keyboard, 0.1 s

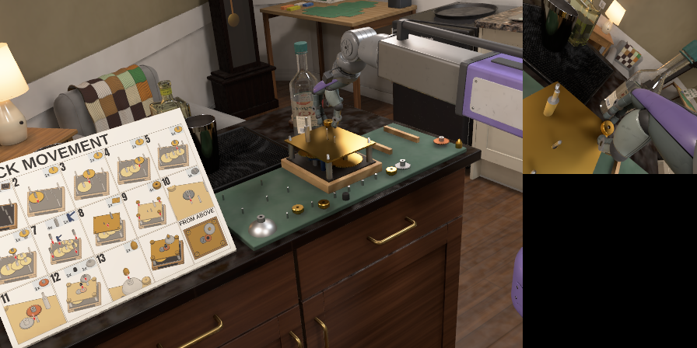R 108 498 1245, 2 100 0, -58 1 82, 29, tips 15 26 122, 24 70 123, 7 70 123, -8 31 77, -18 33 69. Base. Camera 599, -5 45 89, 99 12 0

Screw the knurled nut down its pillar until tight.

> r1 q12 x8 thumb 0 1 0 index 0 -2 0 middle 0 -1 0
